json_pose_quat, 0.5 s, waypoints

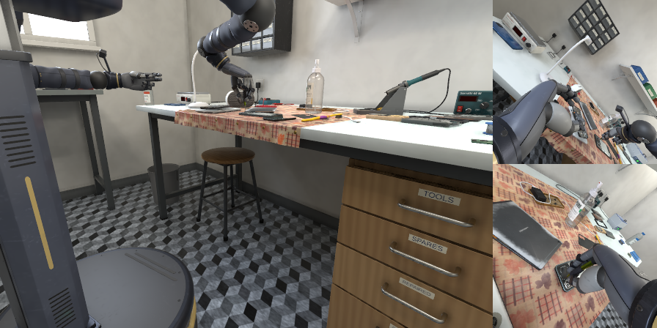R 555 -156 819, 7 -11 -99, 46 -88 13, 3, tips 15 38 124, 25 56 126, 6 55 125, -10 43 56, -22 42 51. L 471 229 904, 29 -96 0, -96 -29 0, 35, tips 15 -22 124, 24 -72 125, 6 -72 125, -10 -40 66, -22 -39 59. Base. Camera -283 -670 856, 82 49 -29, 52 -86 0
{"right": {"position": [0.555, -0.156, 0.819], "rotation": [0.060, 0.969, 0.240, 0.023], "gripper": 0.003, "thumb": [0.015, 0.038, 0.124], "index": [0.025, 0.056, 0.126], "middle": [0.006, 0.055, 0.125], "ring": [-0.010, 0.043, 0.056], "little": [-0.022, 0.042, 0.051]}, "left": {"position": [0.471, 0.229, 0.904], "rotation": [0.420, 0.568, -0.421, 0.569], "gripper": 0.035, "thumb": [0.015, -0.022, 0.124], "index": [0.024, -0.072, 0.125], "middle": [0.006, -0.072, 0.125], "ring": [-0.010, -0.040, 0.066], "little": [-0.022, -0.039, 0.059]}, "base": [0.000, 0.000, 0.000]}

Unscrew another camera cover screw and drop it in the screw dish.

{"right": {"position": [0.556, -0.155, 0.815], "gripper": 0.000, "thumb": [0.017, 0.050, 0.120], "index": [0.023, 0.048, 0.124], "middle": [0.006, 0.051, 0.123], "ring": [-0.010, 0.044, 0.055], "little": [-0.021, 0.041, 0.051]}, "left": {"thumb": [0.016, -0.023, 0.124], "index": [0.024, -0.071, 0.125], "little": [-0.021, -0.039, 0.059]}, "base": [0.000, 0.000, 0.001]}
